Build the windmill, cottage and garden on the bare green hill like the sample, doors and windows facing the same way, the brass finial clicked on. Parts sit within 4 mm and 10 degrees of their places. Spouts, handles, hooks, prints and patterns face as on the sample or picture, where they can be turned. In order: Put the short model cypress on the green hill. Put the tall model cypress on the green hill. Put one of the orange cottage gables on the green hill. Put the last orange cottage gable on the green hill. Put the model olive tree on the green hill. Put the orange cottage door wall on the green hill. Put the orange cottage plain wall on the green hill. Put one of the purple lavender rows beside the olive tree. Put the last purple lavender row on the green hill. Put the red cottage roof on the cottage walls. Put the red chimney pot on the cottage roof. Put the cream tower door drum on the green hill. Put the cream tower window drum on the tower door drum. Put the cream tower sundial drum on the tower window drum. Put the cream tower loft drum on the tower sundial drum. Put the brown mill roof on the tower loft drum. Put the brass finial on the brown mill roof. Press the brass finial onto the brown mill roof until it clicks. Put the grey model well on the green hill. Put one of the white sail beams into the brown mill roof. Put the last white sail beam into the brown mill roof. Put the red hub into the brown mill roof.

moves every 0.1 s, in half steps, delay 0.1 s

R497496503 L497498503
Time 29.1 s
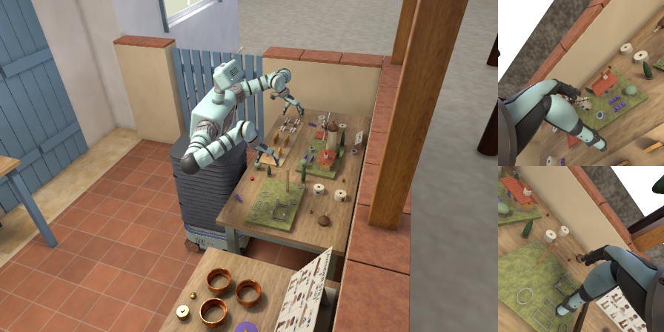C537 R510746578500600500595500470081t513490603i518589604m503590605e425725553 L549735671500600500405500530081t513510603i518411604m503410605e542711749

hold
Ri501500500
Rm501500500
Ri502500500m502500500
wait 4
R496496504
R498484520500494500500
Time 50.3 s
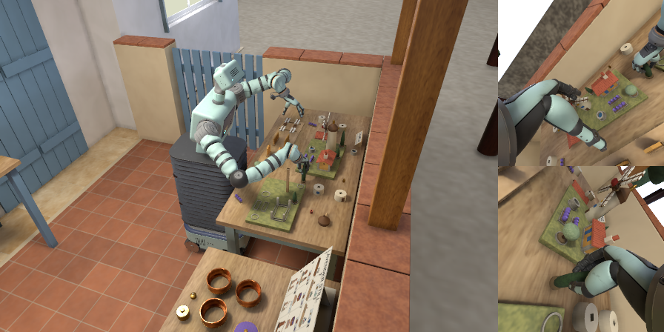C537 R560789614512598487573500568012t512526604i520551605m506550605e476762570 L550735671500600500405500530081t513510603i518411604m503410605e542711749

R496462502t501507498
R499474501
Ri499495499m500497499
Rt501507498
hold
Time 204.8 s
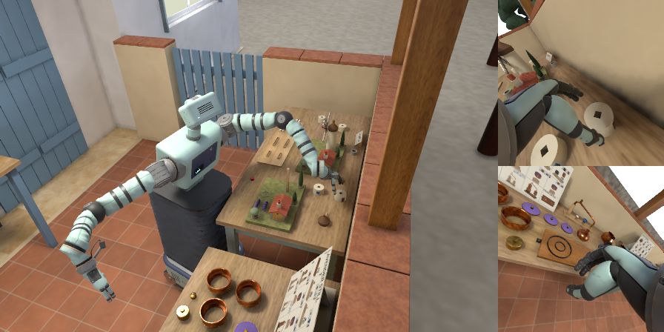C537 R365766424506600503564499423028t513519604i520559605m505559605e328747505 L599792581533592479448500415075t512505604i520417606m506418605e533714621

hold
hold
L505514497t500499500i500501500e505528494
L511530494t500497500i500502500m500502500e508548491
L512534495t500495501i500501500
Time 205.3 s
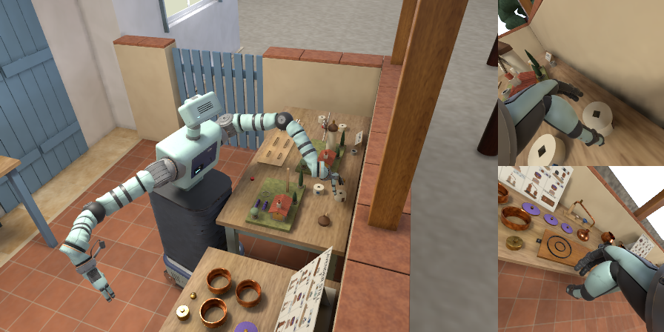C537 R365766424506600503564499423028t513519604i520559605m505559605e328747505 L600793580533592479448500415075t512504604i520417606m506418605e533716621

L511526497t500490501i500503500m499505500
L507520498t500497500i500503500m500503500
L504514498t500494500m500503500
L501506501t500503499m500501500
hold
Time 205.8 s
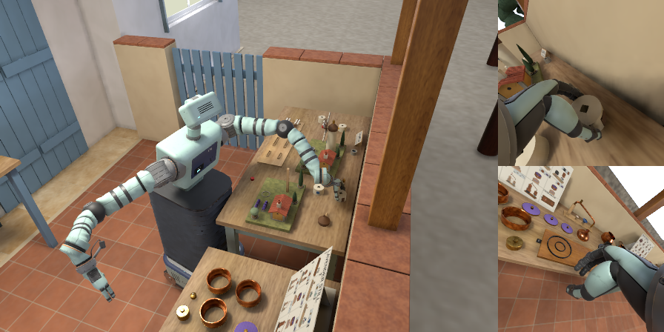C537 R365766424506600503564499423028t513519604i520559605m505559605e328747505 L603801579533592479448500415063t513497605i520422606m506422605e534725618

hold
L499498501t500497500i500502500m500503500
Lt500494500i500504500m500505500
Lt500494500m500505500
Lt500494500i500504500m500505500
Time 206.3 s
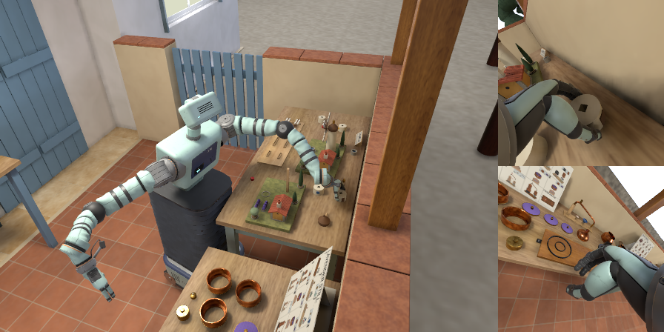C537 R365766424506600503564499423028t513519604i520559605m505559605e328747505 L603801579533592479448500415060t513496604i520424606m505425605e534725618

Lt500495500i500504500m500501500
Lt500499500i500504500
Lt500498500i500499500
Lt500491500i500503500m500505500
Lt501482499i499507500m500509499
Lt501478497i499510499m500511498
L499494504m500511498
L499484504t501479497i499510499m500512498
L500474503
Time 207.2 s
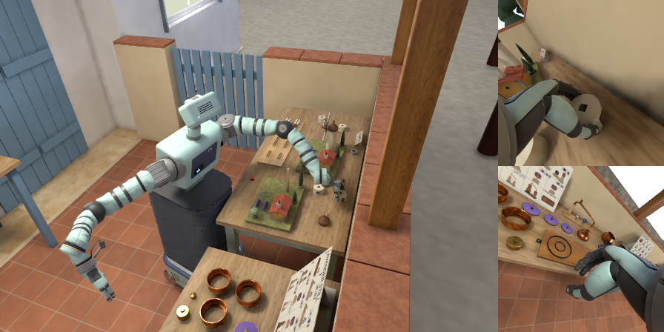C537 R365766424506600503564499423028t513519604i520559605m505559605e328747505 L603801579533592479448500415051t513491604i520428605m505427605e534725618

L499464501500500500500
L497460503
L497474503
hold
L500494503
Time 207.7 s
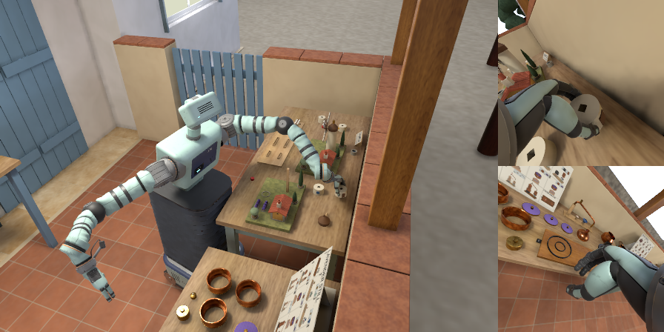C537 R365766424506600503564499423028t513519604i520559605m505559605e328747505 L602794579533592479448500415051t512491605i520428605m505427605e534720620

L500496503
L497492503500502500500
L493476505500508500500
L488456505500516500500
L478448507500528500500
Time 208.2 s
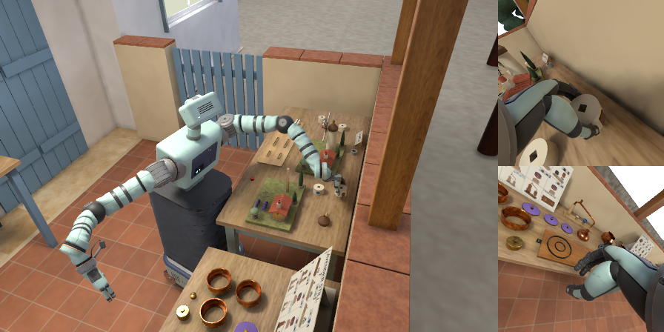C537 R365766423506600503564499423028t513519604i520559605m505559605e328747505 L602792579533592479445500416051t512491605i520428605m505427605e534718621

L469450510501540501500
L462454512501548501500e500462578
L458456511500550500500e498474584
L455458511500548500500
L454460510500548503500
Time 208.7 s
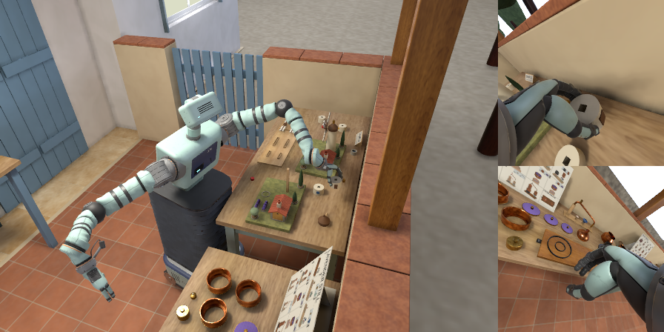C537 R365766424506600503564499423028t513519604i520559605m505559605e328747505 L593779580523592469418501443051t512491605i520428605m505427605e534706640

L451462510500550503500
L451464510500550500500
L451464510500548500500
L452466511501548501500
L451468510500550503500
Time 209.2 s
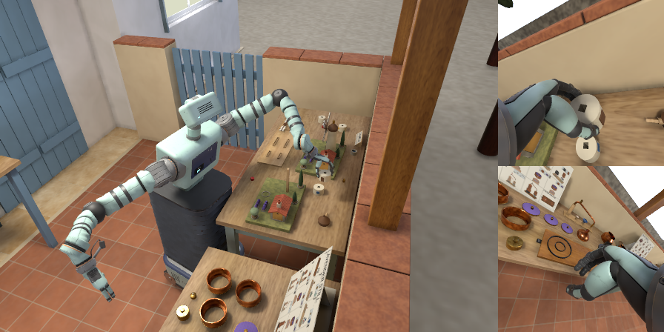C537 R365766424506600503564499423028t513519604i520559605m505559605e329747505 L579769582506593463401501486051t512491605i520428605m505427605e529702661

L451468510499550501500
L450468511500548500500e477498547
L448468510501548501500e478496540
L450468509500550503500e481500534
L450470509500550503500
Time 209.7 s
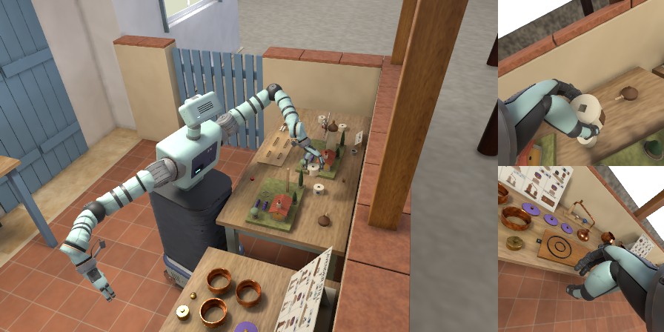C537 R365766424506600503564499423028t513519604i520559605m505559605e329747505 L565761585489593465405501532051t512491605i520428605m505427605e523702676

L447472509501548501500
L447472509501548501500
L447474509500550503500
L447476509499550501500
L444484509499548501500
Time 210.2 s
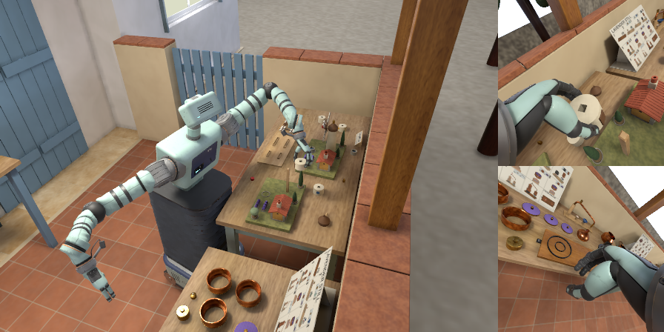C537 R365766424506600503564499423028t513519604i520559605m505559605e329747505 L550754587474593475430500572051t512491605i520428605m505427605e519703684

L445494507501544501500
L458510505501528501500
L472522504500514503500
L485516505
hold
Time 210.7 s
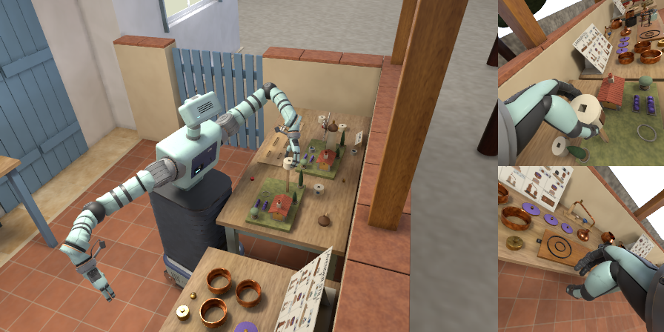C537 R365766424506600503564499423028t513519604i520559605m505559605e329747505 L537755589467593485457499590051t512491605i520428605m505427605e518705686

hold
hold
L499500501
L500506500501502499500
L501506501
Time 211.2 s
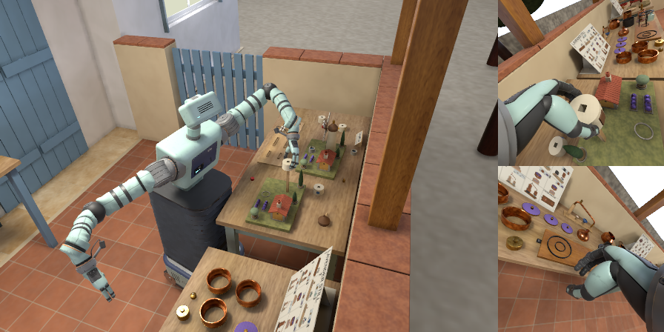C537 R365766424506600503564499423028t513519604i520559605m505559605e329747505 L536756589466593485457499590051t512491605i520428605m505427605e518705686

L500504503
L497506503
L499508501
L500512503
L500518503
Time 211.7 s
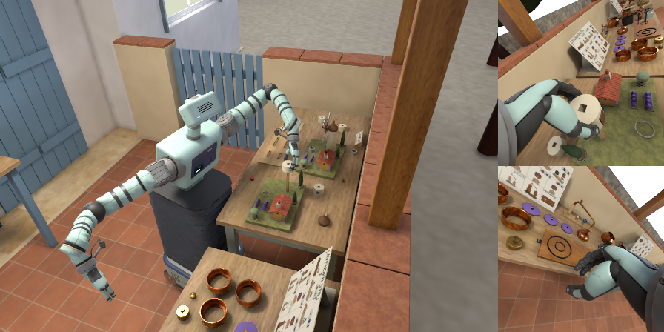C537 R365766424506600503564499423028t513519604i520559605m505559605e329747505 L537759589467593486458499591051t512491605i520428605m505427605e519706685

L499532501
L497544503
L499548504e509504490
L500550503e512504487
L499550501e513506485
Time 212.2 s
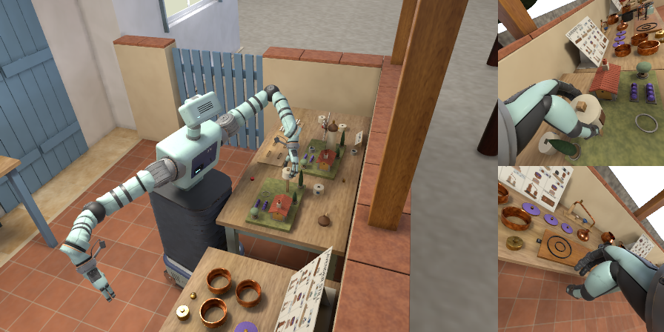C537 R365766424506600503564499423028t513519604i520559605m505559605e329747505 L537771589467593486458499591051t512491605i520428605m505427605e521707684

L497550503
L499548501t502479497i499510500
L500548503
L499550504
L500548503
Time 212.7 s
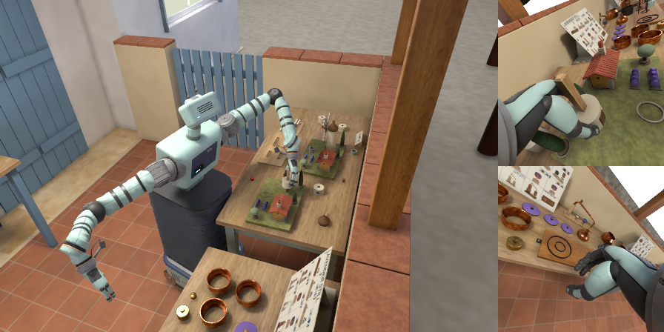C537 R365766424506600503564499423028t513519604i520559605m505559605e329747505 L536786589466593486458498591051t513491605i520428605m505427605e525710680

L500540503
L499530501
L499520501
L500510503
hold
